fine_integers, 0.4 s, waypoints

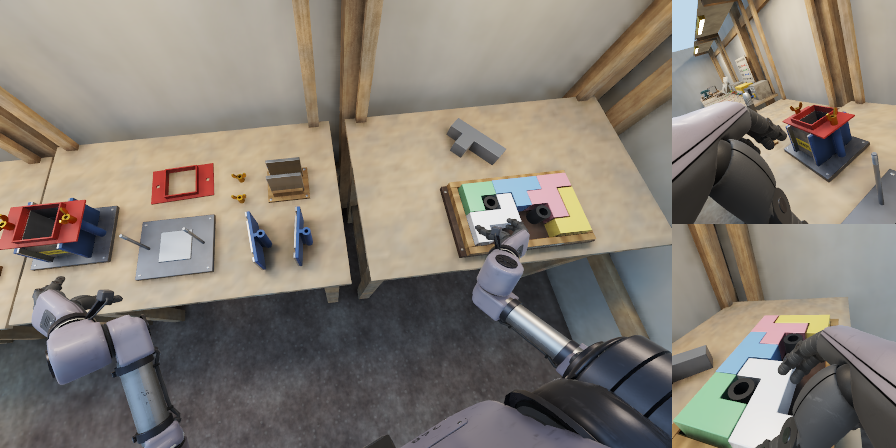R 264 -553 125, 65 -25 -72, -34 -94 2, 73, tips 15 1 124, 24 90 126, 5 89 126, -11 40 65, -27 38 57. L 536 423 233, 45 1 -89, -61 -72 -32, 96, tips 15 12 123, 26 -105 124, 5 -106 125, -16 -106 122, -40 -102 103. Base. Camera 210 -25 877, 32 -16 -93, -45 -89 0
26400,-55267,12497,27440,-4682,11053,7308,1471,145,12443,2438,8958,12584,500,8948,12561,-1131,3984,6452,-2719,3811,5737,53620,42331,23277,-26865,10742,-6404,9600,1503,1197,12309,2592,-10542,12444,500,-10618,12530,-1612,-10640,12166,-3972,-10203,10318,0,0,0

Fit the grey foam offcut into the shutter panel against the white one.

26374,-55248,12934,27416,-4680,11066,7255,1476,221,12447,2405,9017,12511,500,8991,12561,-1146,3961,6589,-2731,3752,5960,53614,42351,23291,-26859,10735,-6398,9600,1500,1195,12310,2592,-10540,12445,500,-10616,12531,-1612,-10640,12165,-3972,-10202,10319,1,-35,7
